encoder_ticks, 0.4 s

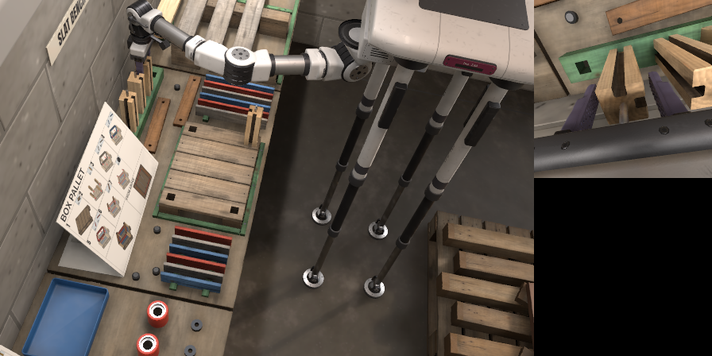R joints -30 94 92 57 86 90 152, 905 12 165, 0 0 -100, 0 100 0, 64. Torso joints 684. Base. Camera 419 1386 1583, 0 -59 -81, -98 -17 12
1710,3114,3098,2702,3026,3072,3781,64,684,0,0,2048

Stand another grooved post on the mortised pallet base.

1710,3113,3098,2702,3026,3072,3781,10,684,0,0,2048
